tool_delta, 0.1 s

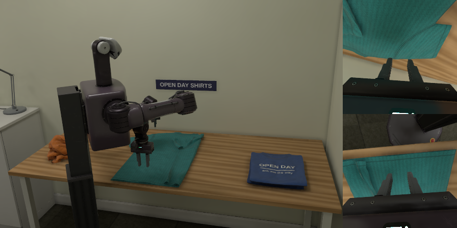R -183 840 1612, 0 100 0, -96 0 27, 34. L -165 806 2075, -5 88 47, -99 0 -11, 35. Base. Camera 938, -2 33 94, 100 5 0

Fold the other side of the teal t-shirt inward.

R499499500500500500500 L499499502500500500500 B455533500
